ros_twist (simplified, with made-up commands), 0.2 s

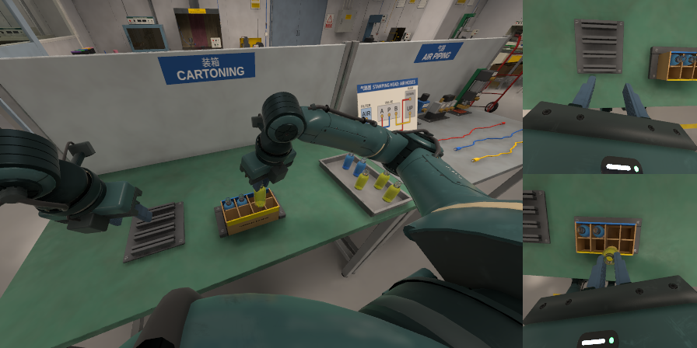R 402 -156 181, 30 6 -95, 22 -98 1, 16. L 411 136 184, 33 -8 -94, -25 -97 0, 50. Base. Head -23 41. Camera 107 -33 495, 69 -29 -66, -39 -92 0

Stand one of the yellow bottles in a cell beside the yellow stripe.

right_twist: {linear: {x: 0.044, y: 0.214, z: -0.003}, angular: {x: -0.03, y: 0.01, z: 0.56}}
right_gripper: {position: 0.000}
left_twist: {linear: {x: 0.000, y: 0.000, z: 0.000}, angular: {x: 0.00, y: 0.00, z: 0.00}}
left_gripper: {position: 0.050}
cmd_vel: {linear: {x: 0.000, y: 0.000}, angular: {z: 0.00}}
head: {pan: 0.00, tilt: 0.00}
